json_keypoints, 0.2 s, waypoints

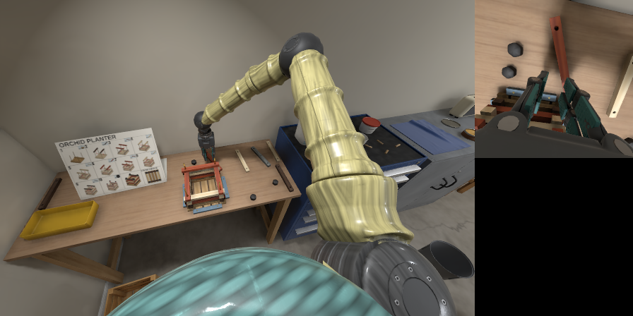R 805 -207 93, -1 0 -100, -35 -94 1, 31. Base. Head -27 46. Camera 122 -37 782, 62 -32 -72, -45 -89 0
{"arm": {"points": [806.4, -206.6, 213.2, 814.2, -182.7, 93.1, 796.4, -230.9, 93.4]}, "base": [0.0, 0.0, 0.000], "head": [-0.472, 0.803]}

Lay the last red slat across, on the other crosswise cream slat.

{"arm": {"points": [817.7, -218.2, 191.9, 821.0, -192.6, 71.9, 815.0, -243.6, 71.8]}}
